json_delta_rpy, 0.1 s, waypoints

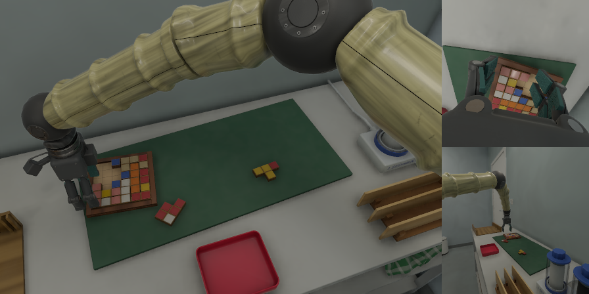R 906 63 68, -1 1 -100, 88 -47 -1, 75. Camera 387 120 735, 47 -43 -77, -66 -75 1

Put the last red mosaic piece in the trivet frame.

{"arm": {"position": {"x": -64.3, "y": -35.8, "z": 6.3}, "rotation": {"roll": 0.0, "pitch": -0.2, "yaw": 20.4}, "grip": 0.56}}
